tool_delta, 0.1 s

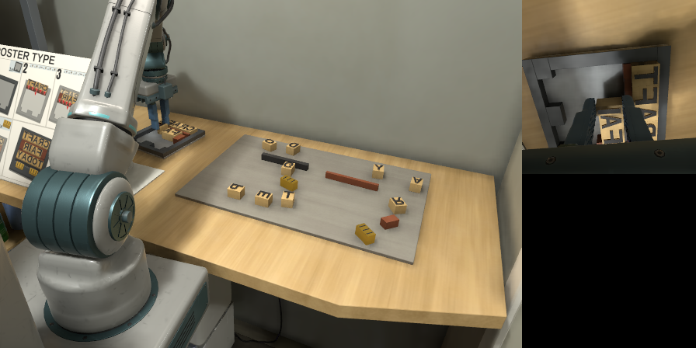R -267 456 1044, 1 100 0, 54 0 84, 29. Base. Camera 503, 1 51 86, 100 -2 0

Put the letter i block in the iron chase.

R500500509500500500496 B500500500
